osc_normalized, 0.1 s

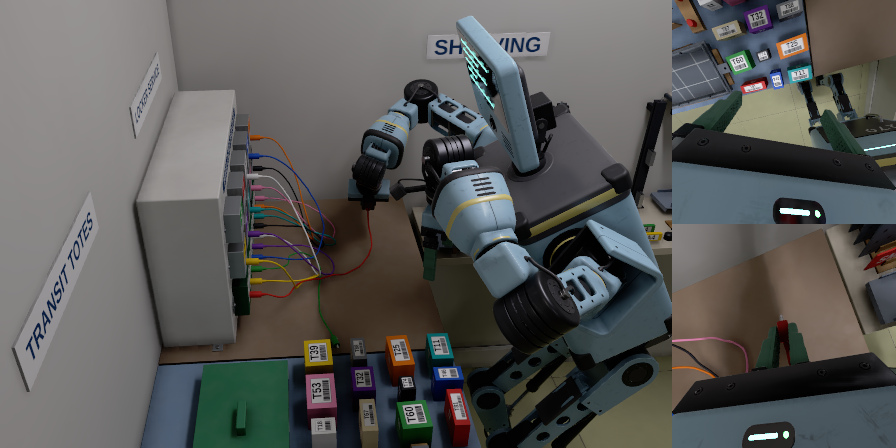R 410 -406 83, -7 -56 -82, -99 13 -1, 14. L 356 214 334, 0 -1 -100, -48 -88 1, 110. Base. Camera 626 1227 1056, -6 -84 -53, -100 8 -1

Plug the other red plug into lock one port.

[0.024, 0.080, 0.096, 0.001, -0.002, 0.117, 1.00, 0.000, 0.000, 0.000, 0.000, 0.000, 0.000, -1.00, 0.000, 0.000, 0.000]
